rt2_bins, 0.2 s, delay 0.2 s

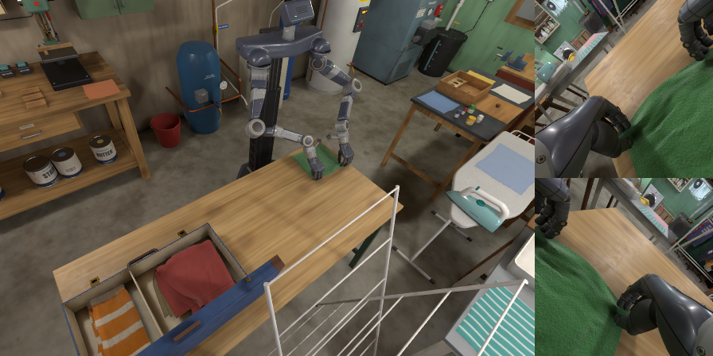R 524 -46 18, 0 0 -100, 98 19 0, 12, tips 15 31 125, 21 58 126, 4 59 125, -12 60 122, -28 61 109. L 522 167 17, 1 0 -100, -99 16 -1, 13, tips 15 -31 125, 21 -58 126, 4 -59 125, -12 -58 122, -28 -60 110. Base. Camera 1285 -1020 1235, -53 43 -73, 55 83 9

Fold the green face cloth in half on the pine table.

0 128 128 128 128 128 128 255 129 131 127 128 126 127 128 126 128 128 126 128 129 125 128 128 128 128 128 128 128 255 128 126 128 128 130 128 127 130 128 128 130 128 128 131 129 128 128 128
